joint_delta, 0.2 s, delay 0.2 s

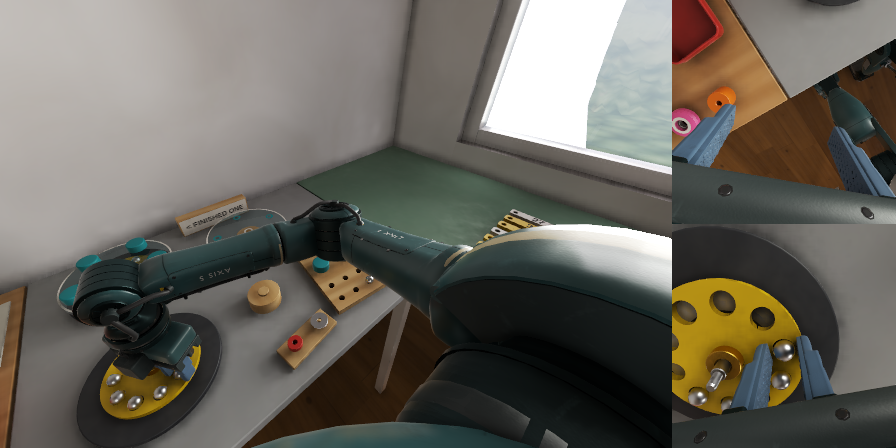R joints 70 11 -82 94 -109 94 134, 411 24 33, 0 1 -100, -80 -60 -1, 25. L joints 111 69 -96 137 -74 94 -155, 300 240 185, 0 0 -100, -69 -72 1, 88. Torso joints 348. Base. Head -41 38. Camera 95 -56 489, 60 -52 -61, -65 -76 0

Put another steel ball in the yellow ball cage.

R508500508506509510507508 B500500500
